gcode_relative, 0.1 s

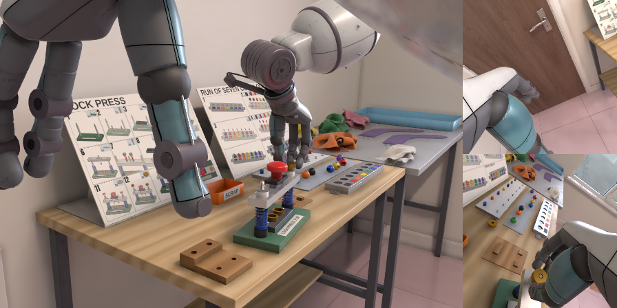R 715 -260 138, 0 -1 -100, -25 -97 1, 24, tips 23 37 153, 34 81 155, 9 81 154. L 598 429 306, 0 0 -100, -100 0 0, 119, tips 22 14 152, 30 -130 154, 6 -130 154. Base. Camera 396 625 387, 45 -86 -24, -88 -47 2

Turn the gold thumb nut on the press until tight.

T1 G91 G1 X-0.5 Y0.3 Z0.1 A-0.2 B0.4 C11.8 S29.3
T1 M100 (thumb) 0.0 -2.6 0.8
T1 M100 (index) 0.0 2.5 0.2
T1 M100 (middle) -0.2 3.7 0.0
